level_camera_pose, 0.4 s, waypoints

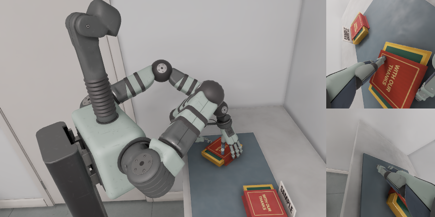R 60 780 840, -6 100 -4, 71 8 70, 41, tips 58 73 73, 29 123 78, 5 132 82, -25 124 78. L 206 754 832, 0 91 42, -45 -37 81, 23, tips 61 -71 74, 27 -104 95, 5 -109 102, -17 -102 97. Base. Camera 799, -6 53 85, 99 11 0
R515695460494600496571508570041t500500500i500500500m500500500r500500500 L552688458500591542455463581023t500500500i500500500m500500500r500500500 B500500500

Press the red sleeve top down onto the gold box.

R515695461494600496571508570041t501499500m500499501r504500500 L552688458501591542454463581022t497499500i499502501r501500500 B501500500
